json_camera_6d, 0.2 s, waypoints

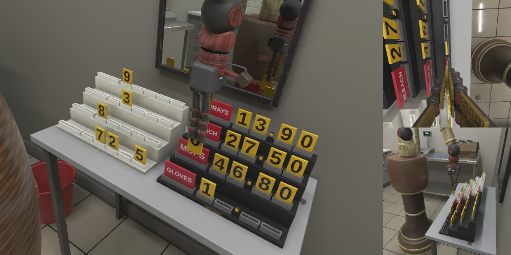R 18 12 651, -15 86 50, -50 37 -78, 5. Base. Camera 1272, 13 -86 -49
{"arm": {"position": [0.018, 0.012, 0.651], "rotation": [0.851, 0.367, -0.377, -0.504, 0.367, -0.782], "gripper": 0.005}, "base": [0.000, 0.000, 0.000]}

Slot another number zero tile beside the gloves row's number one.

{"arm": {"position": [0.064, 0.036, 0.634], "rotation": [0.852, 0.358, -0.381, -0.504, 0.366, -0.782], "gripper": 0.000}, "base": [0.000, 0.000, 0.000]}
